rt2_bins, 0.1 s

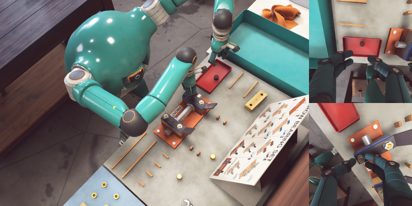R 395 53 106, -1 1 -100, 88 -47 -1, 20, tips 0 -19 145, 12 18 146, -12 18 147. L 420 238 142, -1 0 -100, -2 -100 0, 34, tips 0 26 145, 12 -25 146, -12 -25 147. Base. Camera 816 -483 1209, -39 32 -86, 76 64 -11

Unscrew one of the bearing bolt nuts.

0 128 128 128 128 128 83 214 128 128 128 128 128 128 128 128 128 128 128 128 128 128 128 187 128 128 128 128 128 128 128 128 128 128 128 128
